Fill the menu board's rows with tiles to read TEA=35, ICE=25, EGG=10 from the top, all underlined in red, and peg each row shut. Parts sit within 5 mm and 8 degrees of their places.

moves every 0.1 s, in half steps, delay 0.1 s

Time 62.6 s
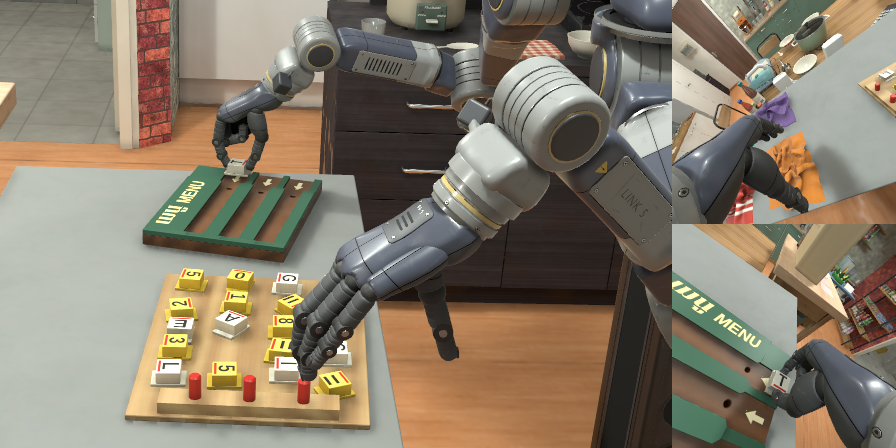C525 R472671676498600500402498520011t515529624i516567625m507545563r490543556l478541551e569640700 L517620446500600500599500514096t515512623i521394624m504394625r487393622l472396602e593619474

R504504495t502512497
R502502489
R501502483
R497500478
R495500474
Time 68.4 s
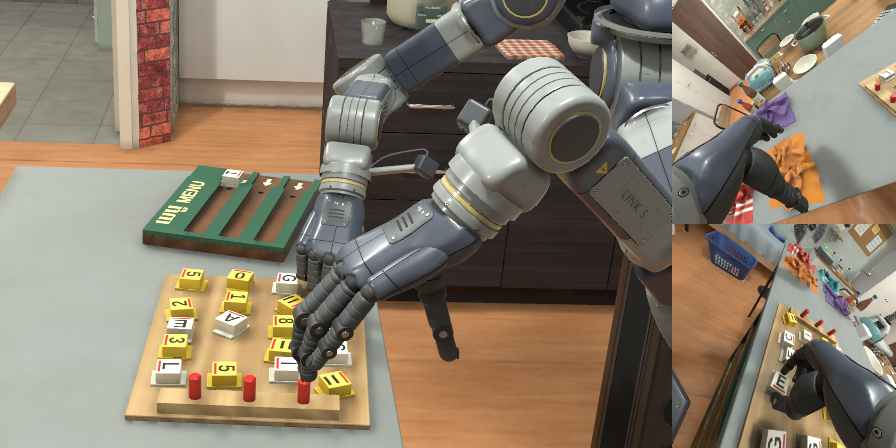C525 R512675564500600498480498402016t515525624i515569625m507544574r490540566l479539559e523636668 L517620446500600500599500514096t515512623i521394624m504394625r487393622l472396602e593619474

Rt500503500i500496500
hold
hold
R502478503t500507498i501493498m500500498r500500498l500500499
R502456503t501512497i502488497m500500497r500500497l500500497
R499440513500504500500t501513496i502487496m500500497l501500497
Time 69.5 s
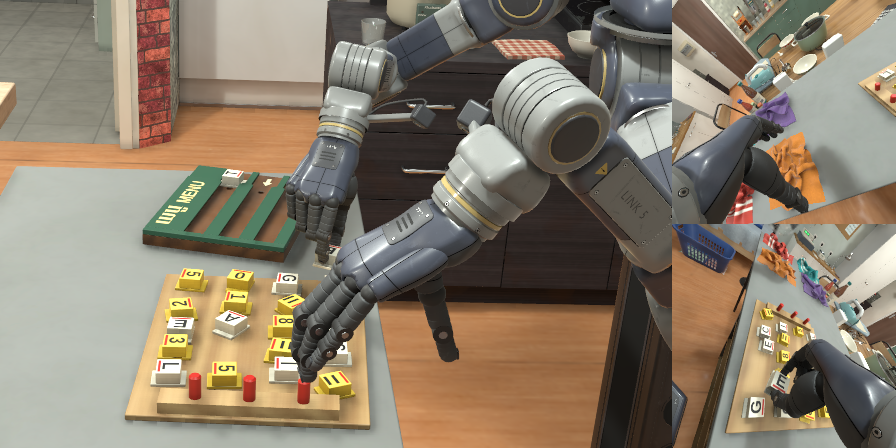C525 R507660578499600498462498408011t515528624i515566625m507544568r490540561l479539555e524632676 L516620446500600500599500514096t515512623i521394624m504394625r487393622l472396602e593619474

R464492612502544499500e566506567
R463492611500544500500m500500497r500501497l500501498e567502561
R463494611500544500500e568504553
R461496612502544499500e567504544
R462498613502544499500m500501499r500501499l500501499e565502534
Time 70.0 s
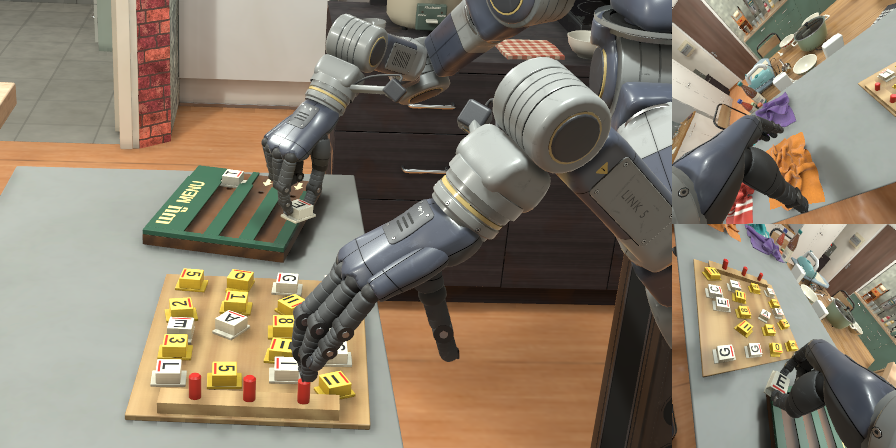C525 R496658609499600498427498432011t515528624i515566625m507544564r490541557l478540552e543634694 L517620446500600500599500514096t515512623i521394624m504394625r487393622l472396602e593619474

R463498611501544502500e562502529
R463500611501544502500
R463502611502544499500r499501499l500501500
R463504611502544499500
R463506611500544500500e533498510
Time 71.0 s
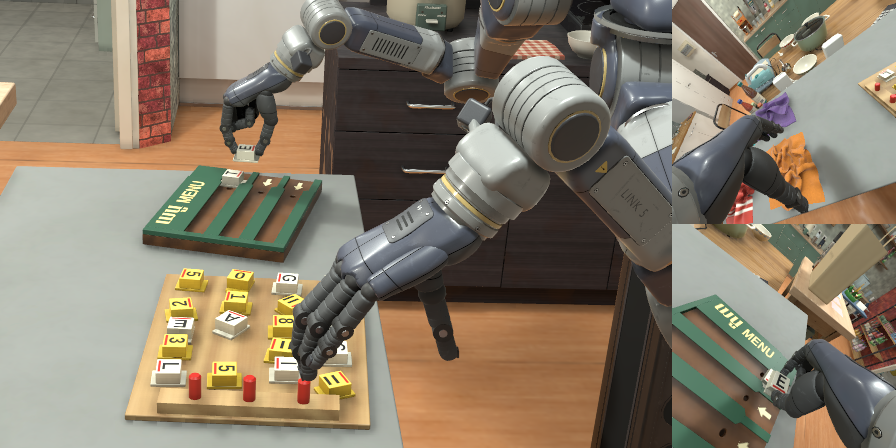C525 R474661669499600500400499508012t515528624i515566625m507545563r489542556l478542551e567636703 L517620446500600500599500514096t515512623i521394624m504394625r487393622l472396602e593619474

R489536541501516502500e507508493
R494530520
R499522506
hold
R503502501
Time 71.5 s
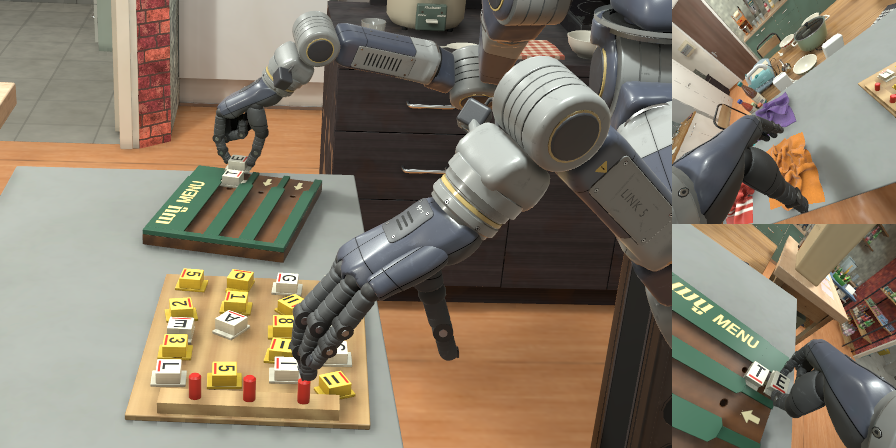C525 R471670677499600500402499519012t515528624i515566625m507545563r489542556l478542551e569639701 L517620446500600500599500514096t515512623i521394624m504394625r487393622l472396602e593619474

hold
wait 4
R502500499
R502500499500502500500
hold
R503498501500500500500
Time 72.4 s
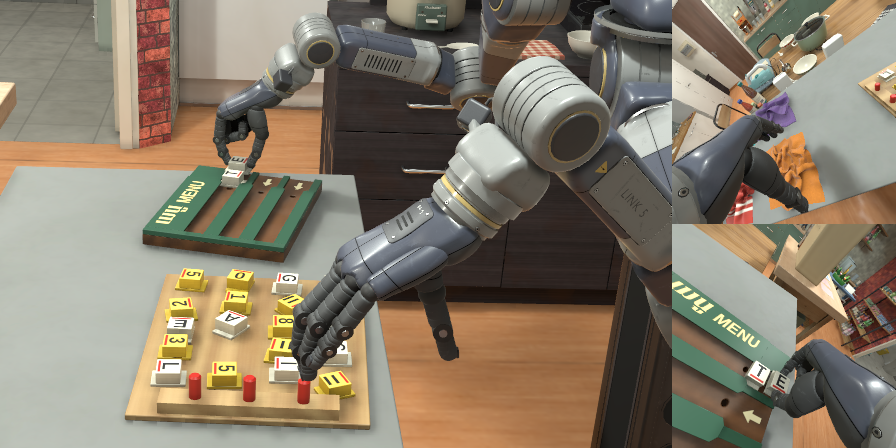C525 R472670676499600500402499519012t515528624i515566625m507545563r489542556l478542551e569639700 L517620446500600500599500514096t515512623i521394624m504394625r487393622l472396602e593619474

hold
R501500502
R500504500
R500508500
R502508499
R502508499
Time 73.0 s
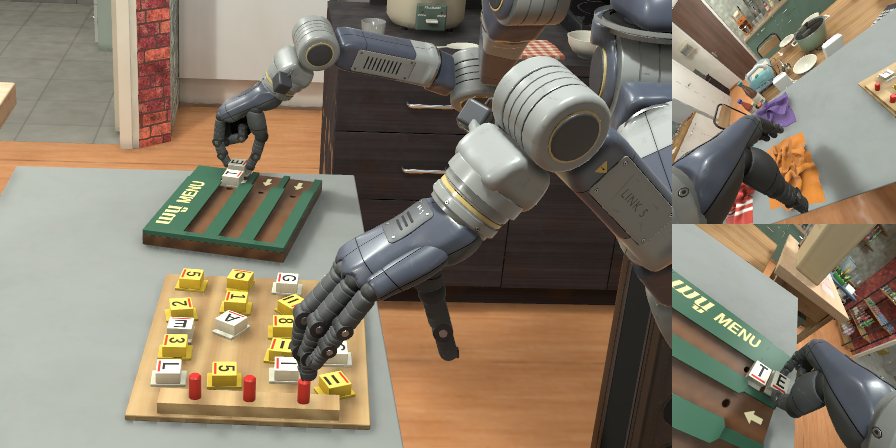C525 R471671676499600500402499519012t515528624i515566625m507545563r489542556l478542551e569639700 L516620446500600500599500514096t515512623i521394624m504394625r487393622l472396602e593619474

R503506498
R504502492
R500500486
R498500479
R496500476
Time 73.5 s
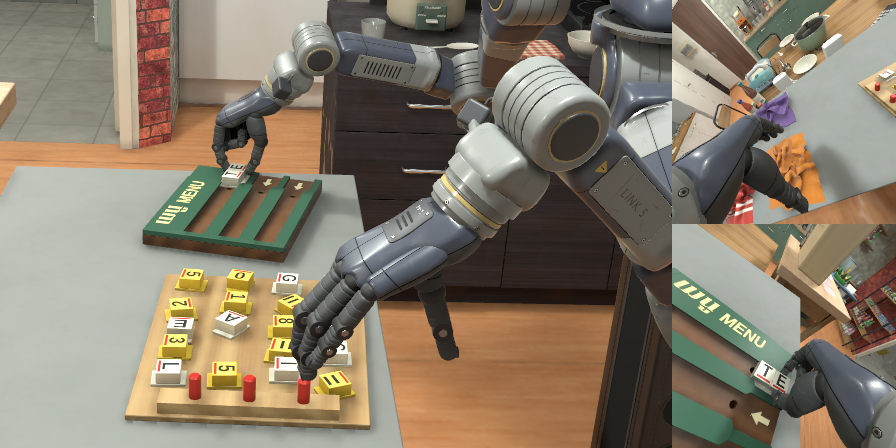C525 R471672674499600500402499519012t515528624i515566625m507545563r489542556l478542551e569640699 L516620446500600500599500514096t515512623i521394624m504394625r487393622l472396602e593619474

R496500476
R497500481
R498498487t501507499i501494499
R499498491t500501500i500500501
R499500496t500499500i500502500
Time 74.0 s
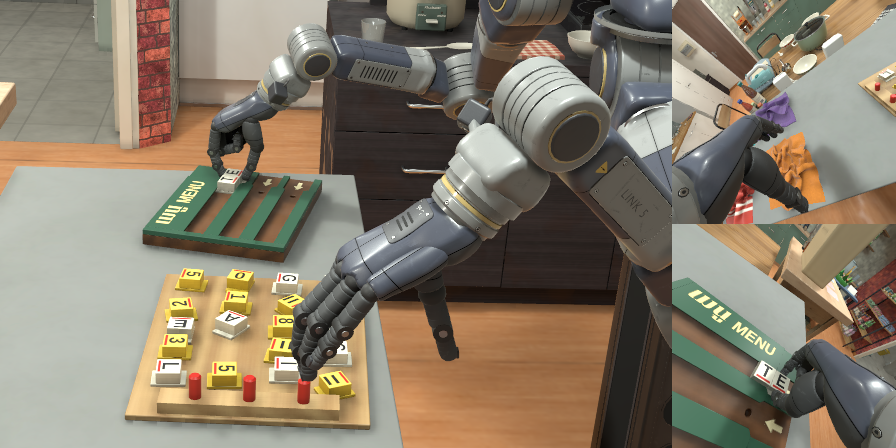C525 R470672668499600501402499519012t515528624i515566625m507545563r489542556l478542551e565641697 L517620446500600500599500514096t515512623i521394624m504394625r487393622l472396602e593619474

Rt500497500i500502500
Rt500496499i500503499
Rt500497500
Rt500497500m500499504r500498502l500499501
R503492501i500501500m500500506r500498506l501498505
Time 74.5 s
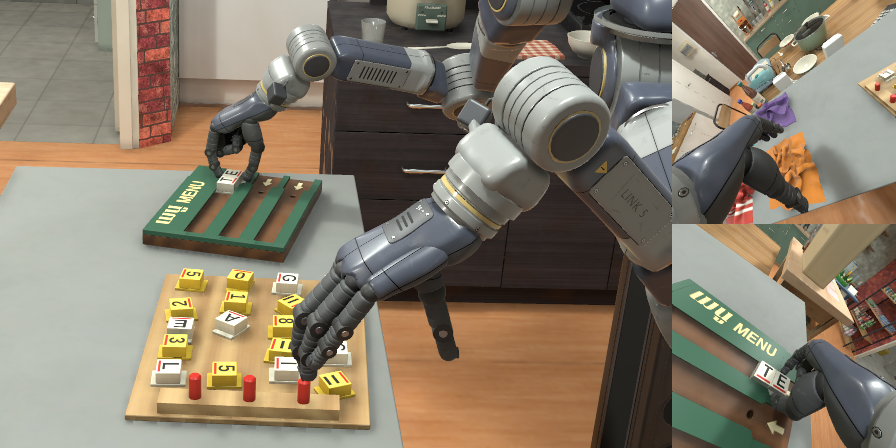C525 R470672668499600500402499519019t515524624i515570625m507545563r489542556l478542551e565641697 L517620446500600500599500514096t515512623i521394624m504394625r487393622l472396602e593619474

R503478501m500500506r500500505l500499503e490486511
R501466490500496500500m499500506r500500503l501499505
R502458474500492500500i500501500m499499505r500500502l501499504
R506460451500486500500
R507472423500476500500m500500502r500500502l501499502
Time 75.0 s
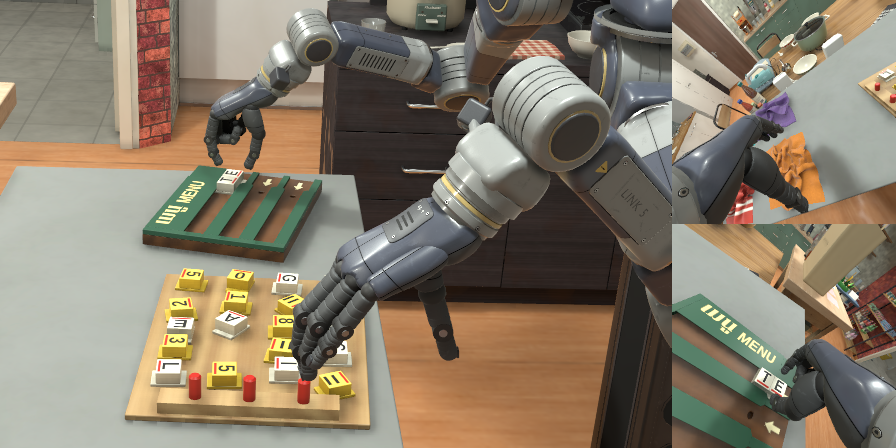C525 R470665663499600501401499515020t515522624i515572625m506544573r490541562l479539558e562638699 L517620446500600500599500514096t515512623i521394624m504394625r487393622l472396602e593619474

R508484404500470500500r500500502e460492493
R508490392500466500500m500500501r500500502l500500501e450490490
R509492386498464501500r500500502e445492481
R511492385498464501500e441492476
R511494385500466500500e437490470
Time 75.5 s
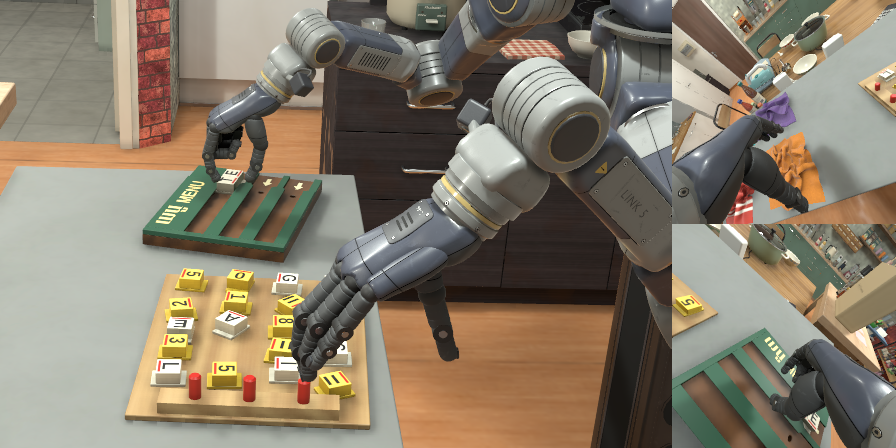C525 R472661634498600500401498484020t515522624i515572625m506543574r490541565l478539559e549636696 L516620446500600500599500514096t515512623i521394624m504394625r487393622l472396602e593619474

R509496386500466500500e435488463
R509498386498464501500e436488458
R509500386497464499500e438488452
R509500386497466499500e439486447
R509500386498466501500e442484440
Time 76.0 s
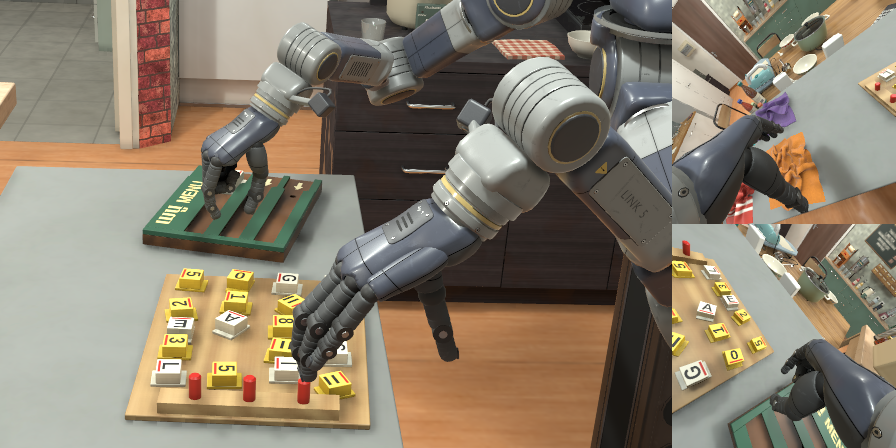C525 R475660602499600500412499452020t515522624i515572625m506543574r490541566l478539559e531633686 L517620446500600500599500514096t515512623i521394624m504394625r487393622l472396602e593619474

R509504386498464501500e446482435
R510506388498464501500e449482430
R510510391498466501500e456482429
R508516392498466501500
R508522406498470501500
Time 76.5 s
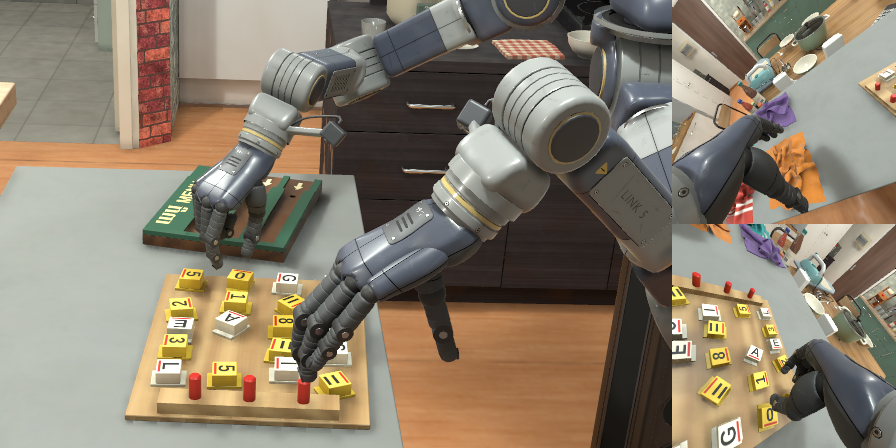C525 R477663570499600499434499425020t515522624i515572625m506543574r490541566l478539559e516627667 L517620446500600500599500514096t515512623i521394624m504394625r487393622l472396602e593619474

R508528428498478501500
R504526455498486501500
R503520479498492501500
R502510496
R501504502
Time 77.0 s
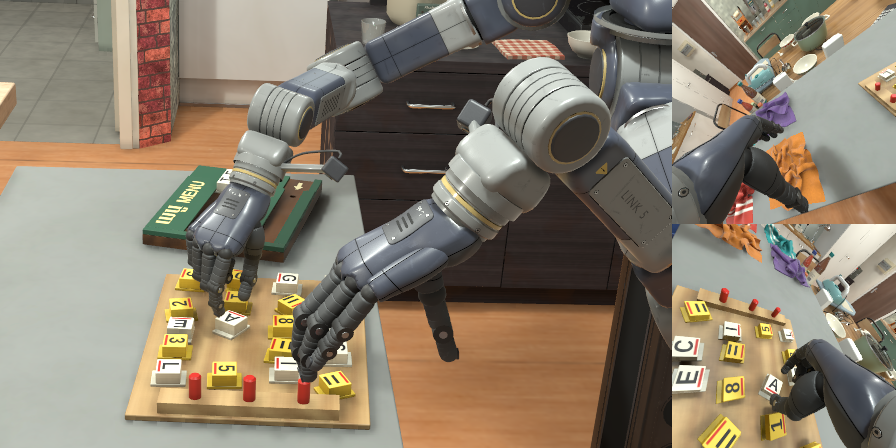C525 R479669555499600499447499415020t515522624i515572625m506543574r490541566l478539559e513627653 L517620446500600500599500514096t515512623i521394624m504394625r487393622l472396602e593619474

hold
hold
hold
R501508504
R501518504499500498500
R502522503
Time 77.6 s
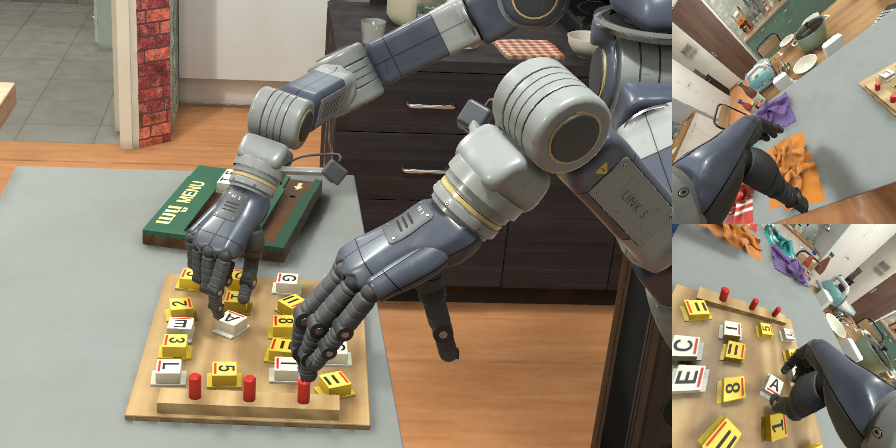C525 R479670555499600499446498416020t515522624i515572625m506543574r490541566l478539559e513627653 L517620446500600500599500514096t515512623i521394624m504394625r487393622l472396602e593619474

R501518502t500504500i500497500e502500499
R501512502i500496500
Rt500504500
R502502503t500504500i500496500
Ri500496500
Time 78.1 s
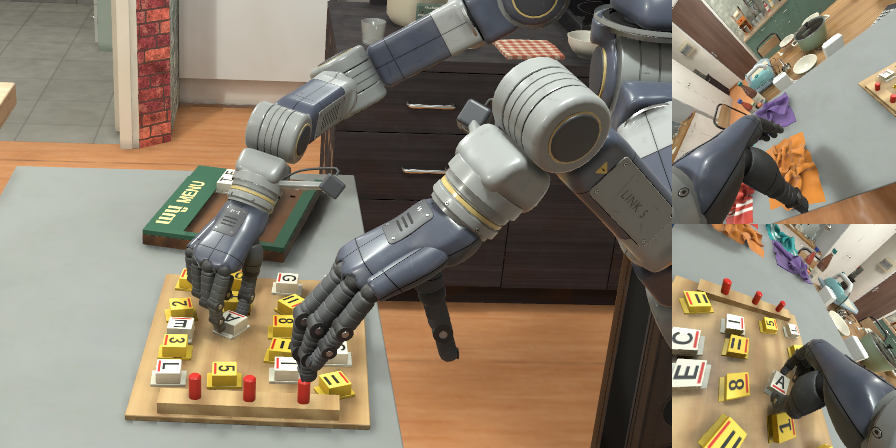C525 R478675555500600499446499416015t515526624i515569625m506543574r490541566l478539559e514628653 L517620446500600500599500514096t515512623i521394624m504394625r487393622l472396602e593619474

Rt500503500
Rt500503499
R501496502t501509498i501491498m500500497r500500498l500500498
R501478502t501513496i502487496r500500497l501500497
R502456503m500500497
R503440515500504500500t501514496i502486496m500500497r500500497l501501497
